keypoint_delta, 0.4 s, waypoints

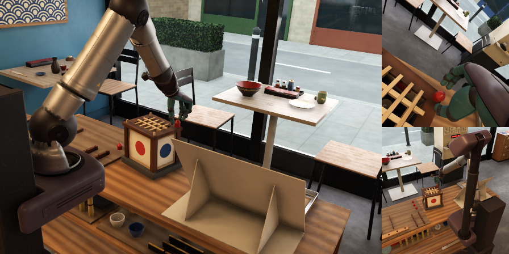R -26 526 1313, 0 100 0, 62 0 79, 38, tips 15 20 125, 23 73 126, 6 73 125, -10 41 66, -22 39 59. Base. Camera 1580, 2 39 92, 100 -5 0

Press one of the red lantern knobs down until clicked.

R517482522497500495503500503t500500500i500500500m500500500r500500500l500500500
